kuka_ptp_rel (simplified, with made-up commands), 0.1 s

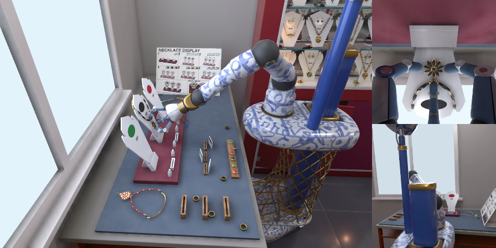R joints -59 52 -49 113 -10 -23 -8, 664 150 976, 83 1 -56, 27 87 41, 50, tips 0 -34 137, 28 15 133, -29 16 140. Torso joints 585. Base. Camera 456 1103 1602, 5 -83 -55, -100 -6 -1

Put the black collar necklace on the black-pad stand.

PTP_REL {A1 -0.27, A2 -0.16, A3 -0.14, A4 0.30, A5 0.08, A6 -0.03, A7 -0.06}
GRIP(53.4)
SET_index({index_x -1.4, index_y -0.8, index_z -0.9})
